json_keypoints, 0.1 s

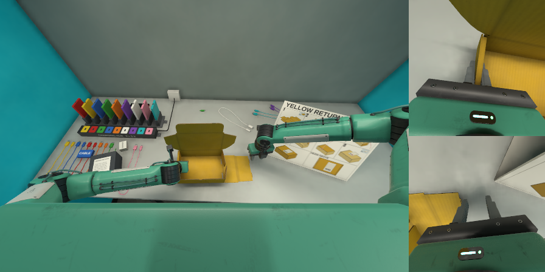R 476 -279 27, -1 -10 -99, 13 -99 10, 40. L 447 131 23, 57 1 -82, 2 -100 0, 9. Base. Head 0 55. Camera 126 -1 734, 57 0 -82, 0 -100 0
{"right": {"points": [477.3, -266.7, 146.8, 472.5, -249.3, 24.4, 480.3, -308.5, 30.4]}, "left": {"points": [378.5, 129.6, 122.1, 447.0, 116.0, 23.4, 446.5, 145.2, 23.4]}, "base": [0.0, 0.0, 0.000], "head": [0.001, 0.962]}

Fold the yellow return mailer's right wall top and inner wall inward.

{"right": {"points": [475.3, -264.2, 140.9, 470.4, -246.8, 18.5, 478.2, -306.0, 24.5]}, "left": {"points": [377.1, 130.8, 115.7, 449.0, 117.7, 19.5, 448.6, 145.4, 19.4]}, "base": [-0.1, -0.1, 0.000]}
